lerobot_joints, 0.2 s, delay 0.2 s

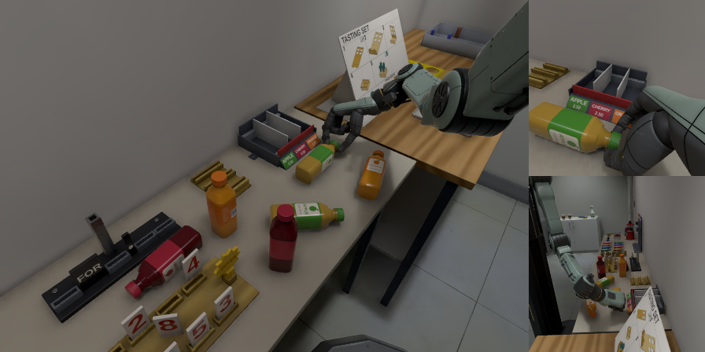R joints 49 27 50 46 -81 -59, 533 -263 36, -8 45 -89, 98 18 0, 12, tips 19 34 148, 21 78 149, 8 52 83, -14 49 75. Torso joints 780. Base. Camera 86 388 606, 56 -48 -68, -64 -77 2
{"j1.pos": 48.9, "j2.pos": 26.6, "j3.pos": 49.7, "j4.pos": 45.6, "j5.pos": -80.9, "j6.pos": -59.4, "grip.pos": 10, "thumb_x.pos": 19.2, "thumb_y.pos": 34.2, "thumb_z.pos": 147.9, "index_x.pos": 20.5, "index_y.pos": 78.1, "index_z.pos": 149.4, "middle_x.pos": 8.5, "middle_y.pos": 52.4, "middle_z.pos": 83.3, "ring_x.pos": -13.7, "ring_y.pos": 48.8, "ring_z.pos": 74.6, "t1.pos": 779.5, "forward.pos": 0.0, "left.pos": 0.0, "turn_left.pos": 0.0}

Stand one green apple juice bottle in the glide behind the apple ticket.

{"j1.pos": 47.3, "j2.pos": 19.6, "j3.pos": 71.3, "j4.pos": 41.5, "j5.pos": -85.9, "j6.pos": -51.9, "grip.pos": 0, "thumb_x.pos": 21.2, "thumb_y.pos": 46.5, "thumb_z.pos": 144.2, "index_x.pos": 22.6, "index_y.pos": 64.0, "index_z.pos": 146.1, "middle_x.pos": 8.5, "middle_y.pos": 52.4, "middle_z.pos": 77.0, "ring_x.pos": -13.7, "ring_y.pos": 50.0, "ring_z.pos": 69.6, "t1.pos": 779.6, "forward.pos": 0.0, "left.pos": 0.0, "turn_left.pos": 0.0}
